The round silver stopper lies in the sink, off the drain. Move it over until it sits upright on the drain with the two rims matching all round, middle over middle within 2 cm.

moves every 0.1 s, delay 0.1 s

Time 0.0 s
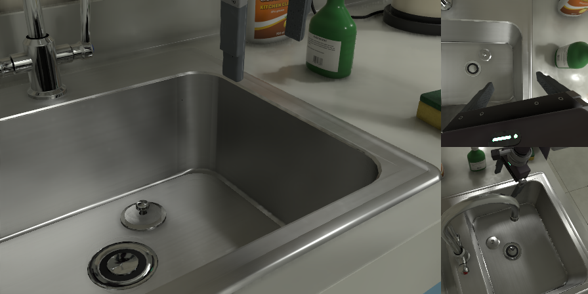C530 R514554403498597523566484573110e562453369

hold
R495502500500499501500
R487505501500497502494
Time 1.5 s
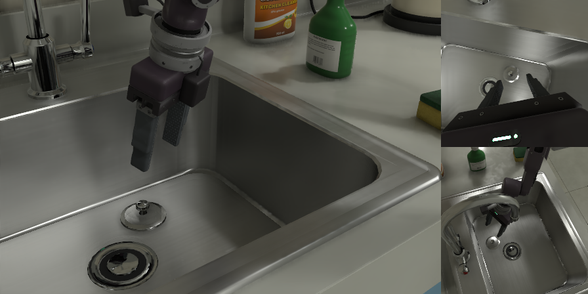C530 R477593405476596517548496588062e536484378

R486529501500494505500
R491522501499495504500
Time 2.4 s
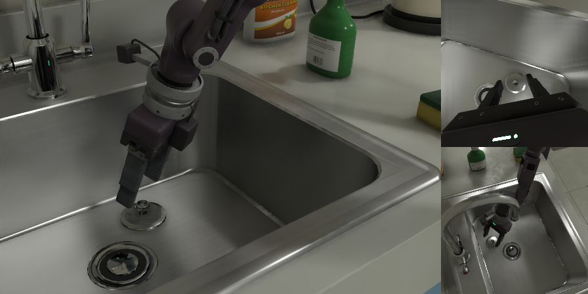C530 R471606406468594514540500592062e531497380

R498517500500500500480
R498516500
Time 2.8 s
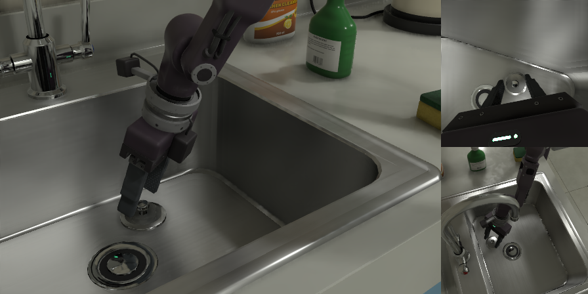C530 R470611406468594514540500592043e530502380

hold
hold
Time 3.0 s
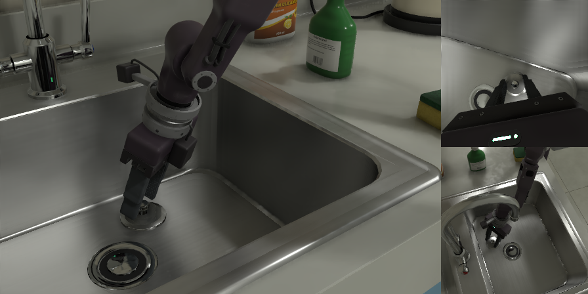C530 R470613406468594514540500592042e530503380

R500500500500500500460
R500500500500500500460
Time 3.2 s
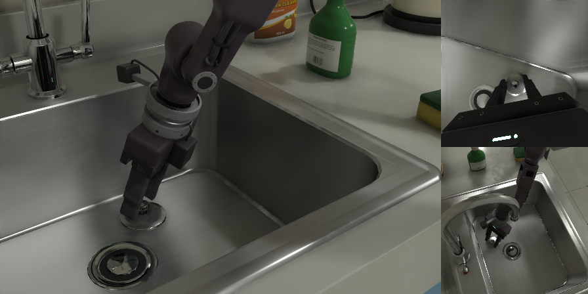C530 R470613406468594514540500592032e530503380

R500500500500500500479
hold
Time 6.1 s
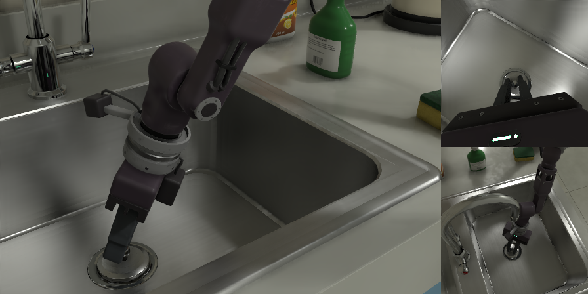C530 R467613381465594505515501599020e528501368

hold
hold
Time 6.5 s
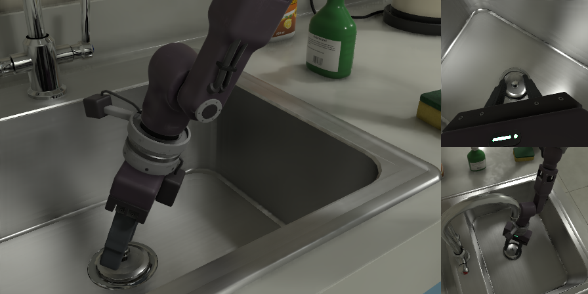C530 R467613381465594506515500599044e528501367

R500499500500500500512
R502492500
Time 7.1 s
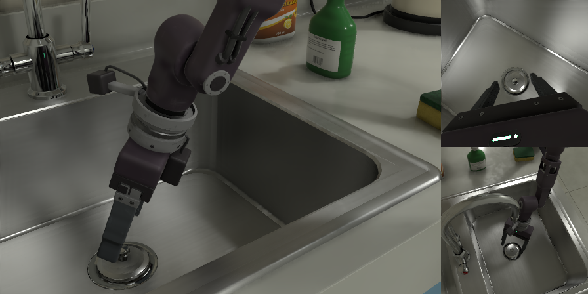C530 R469603381465593506515500599091e530494367

R515462497499500500508
R514469498
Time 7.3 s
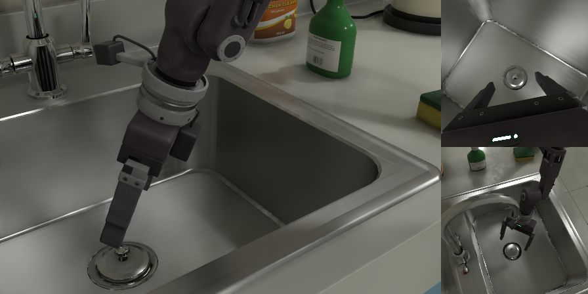C530 R473592380464593505515500599110e536482367

R511477499500500499500
R506488499
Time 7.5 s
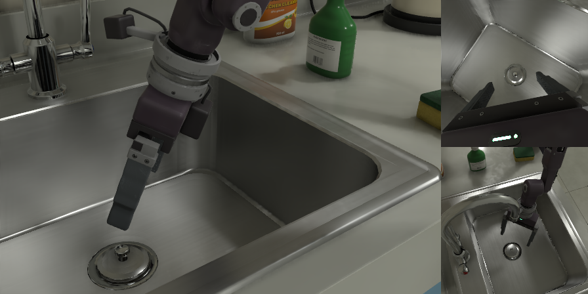C530 R475588380464593505515500599110e537479367

R502496499
hold
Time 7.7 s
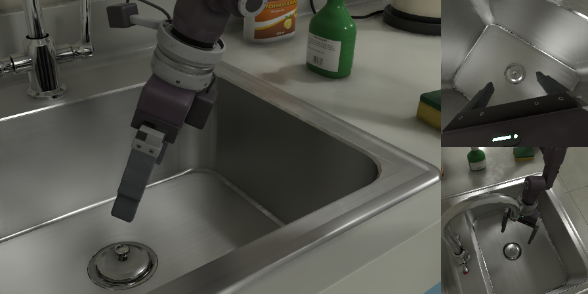C530 R476586379465593505515500599110e539476367

R500500500
hold
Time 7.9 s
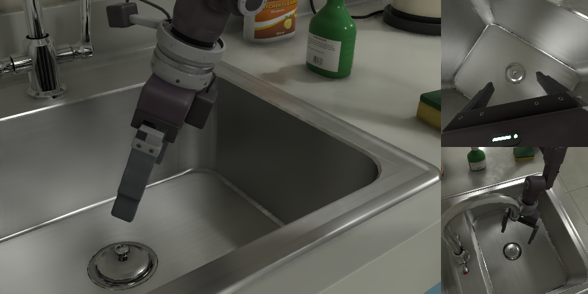C530 R476586379465594505515500599110e539476367

hold
hold
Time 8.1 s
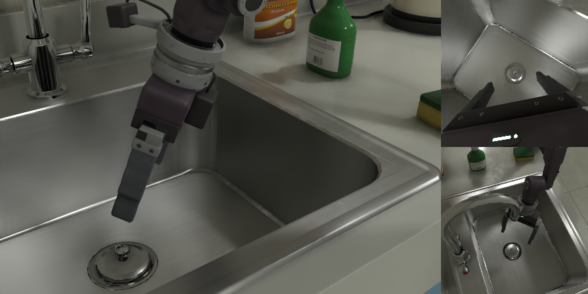C530 R476586379465594505515500599110e539476367

hold
hold
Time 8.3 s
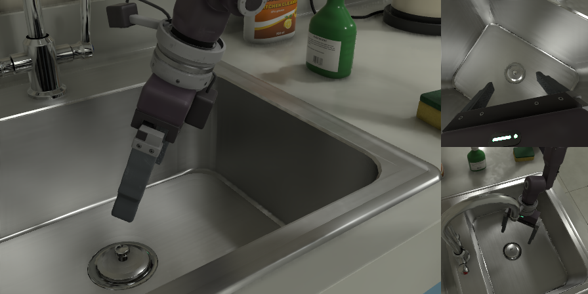C530 R476586379465594505515500599110e539476367

hold
hold
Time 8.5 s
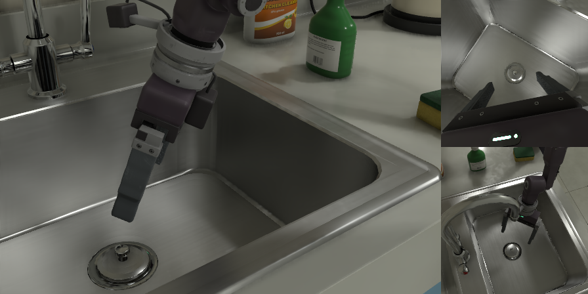C530 R476586379465594505515500599110e539476367

done
